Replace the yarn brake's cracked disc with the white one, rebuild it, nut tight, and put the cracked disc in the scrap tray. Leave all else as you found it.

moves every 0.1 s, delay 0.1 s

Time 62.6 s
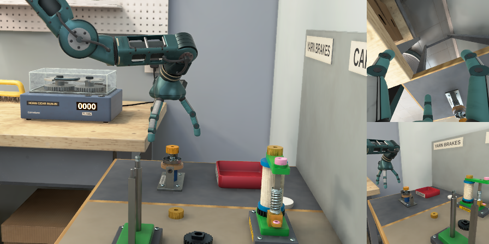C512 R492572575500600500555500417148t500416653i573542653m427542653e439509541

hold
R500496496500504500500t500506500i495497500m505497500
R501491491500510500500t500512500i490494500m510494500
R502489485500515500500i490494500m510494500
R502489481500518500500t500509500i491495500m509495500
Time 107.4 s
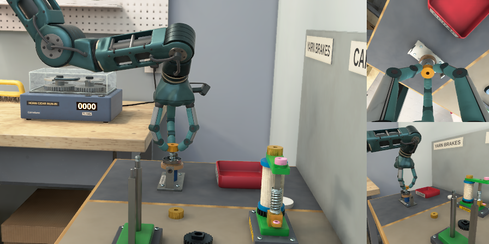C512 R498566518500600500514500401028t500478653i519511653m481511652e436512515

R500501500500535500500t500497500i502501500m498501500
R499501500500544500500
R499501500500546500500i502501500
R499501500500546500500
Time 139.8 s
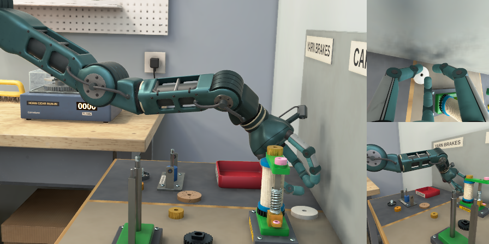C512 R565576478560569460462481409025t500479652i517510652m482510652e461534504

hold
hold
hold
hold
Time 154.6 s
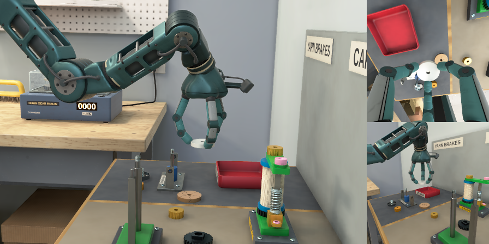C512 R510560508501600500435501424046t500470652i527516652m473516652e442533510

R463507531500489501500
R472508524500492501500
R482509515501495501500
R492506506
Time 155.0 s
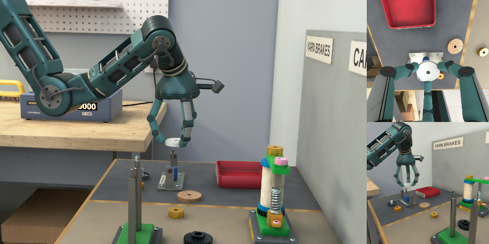C512 R498563518501600500445500416046t500470652i527516652m473516652e433540515

R497503502
hold
hold
R500500500
R501502501
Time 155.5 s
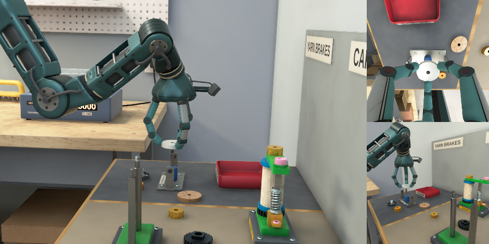C512 R498564518500600500445500416046t500470652i527516652m473516652e432541516

R501505501
R500508500
R500512500
R500516500
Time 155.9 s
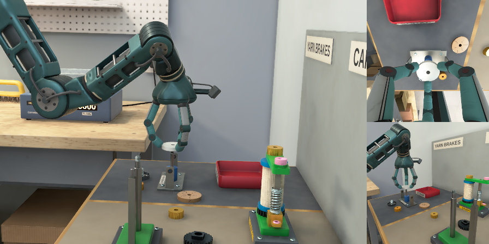C512 R498567518500600500446500416046t500470652i527516652m473516652e431541516

R500519500
R500520500
R500517500
R500512500
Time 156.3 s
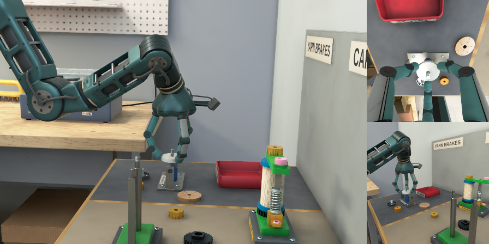C512 R498574518500600500445500416046t500470652i527516652m473516652e428543517

R500506500
hold
hold
Rt500512496i485490494m515491494
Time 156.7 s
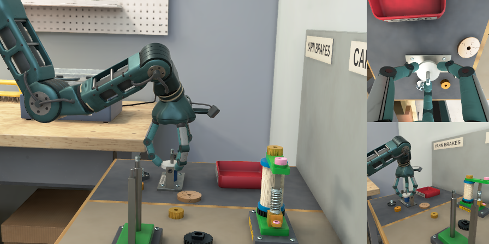C512 R498577518500600500445500416046t500469652i527516652m473516652e428543517

R500500500500501500500t500504499i495497499m505497499
Rt500499500i501500500m499500500
R500500500500501500500t500499500i501501500
R500501500500501500500t500498500i501501500m499501500
R500499500500502500500t500498500i502501500m498501500
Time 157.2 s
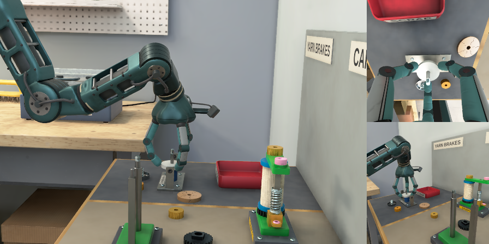C512 R498577518500600500444500417050t500467652i529517652m471517652e428543517

R500493500t500496500i503502500m497502500
R499486501
R493480502500499500500t500497500
R485479505t500501500i499500500m500500501
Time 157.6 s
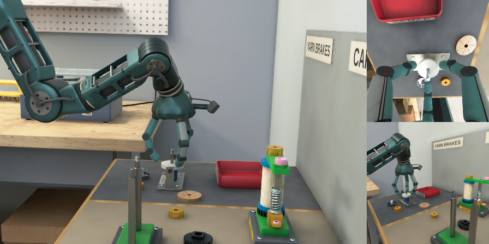C512 R497572519500600500443500418057t500463652i532518652m468518652e428543517

R473488508500498500500t500505499i494496499m506496499
R465501511t500502500i498499500m502499500
R464514511500498501500t500505499i494496498m506496498
R470522509500498501500t500499500i501501500m499501500
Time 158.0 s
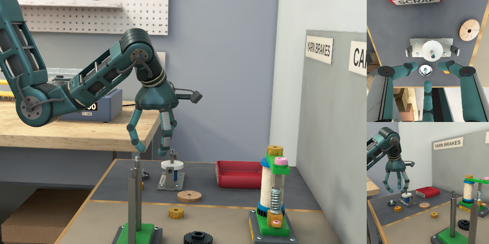C512 R484571523501600500445500416050t500467652i529516652m472516652e419548519

R481523505
R491518502500499500500t500498501
R498510501
hold
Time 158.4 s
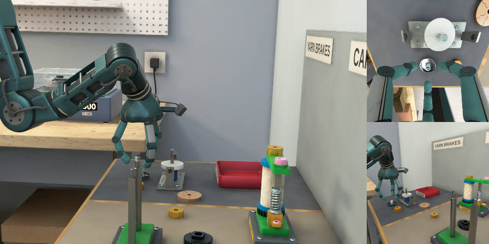C512 R479578524500600500447500415052t500466652i529517652m471517652e411550521

R500500500
hold
R500500500
R500505500
R500511500
R499515499
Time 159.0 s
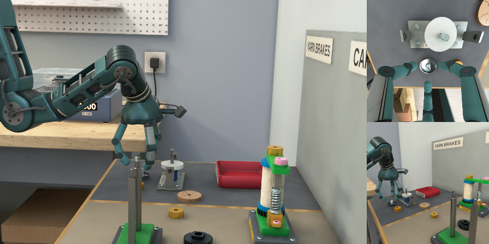C512 R479580524500600500447500415052t500466653i530517652m471517652e411550521

R499515499
R499513500
R500509500
R500505500
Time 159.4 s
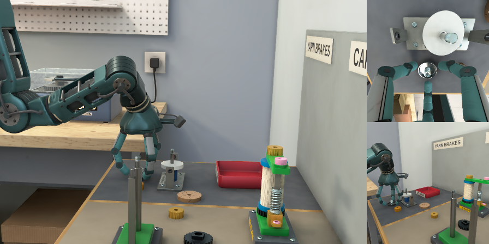C512 R479586524500600500447500415052t500466653i530517652m471517652e408551521

hold
hold
Rt500503500i499499501m502499501
Rt500505500i497498501m503498501
Rt500505500m504498500
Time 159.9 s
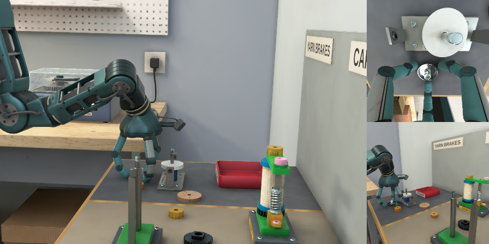C512 R479586524500600500447500415051t500467653i529517652m471517652e408551521

Rt500505500i495497500m505497500
Rt500505500i495497500m505497500
Rt500505500i495497500m505497500
Rt500502499i497499499m503499499
